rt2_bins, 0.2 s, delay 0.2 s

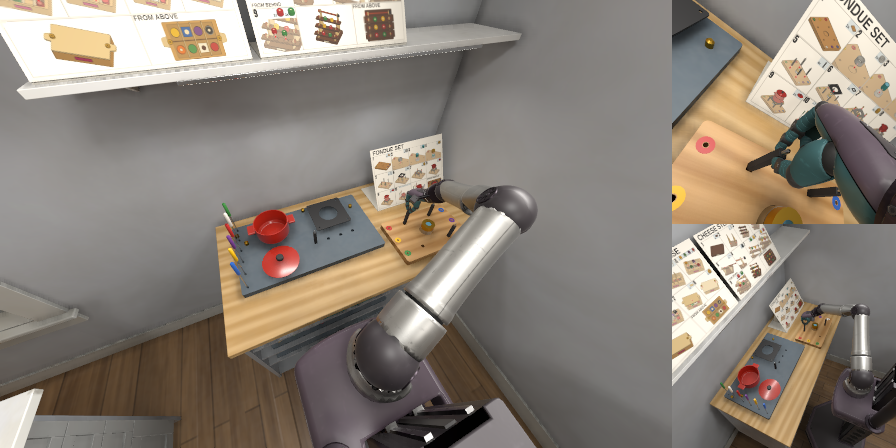R 527 -457 123, 4 0 -100, 100 -8 4, 0, tips 15 36 124, 18 57 125, 7 45 63, -10 38 58, -22 42 51. Base. Camera 13 120 832, 60 -26 -76, -39 -92 0

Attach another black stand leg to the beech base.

0 128 128 124 127 128 128 254 128 128 128 128 128 128 128 128 128 128 128 128 128 128 128 128 128 128
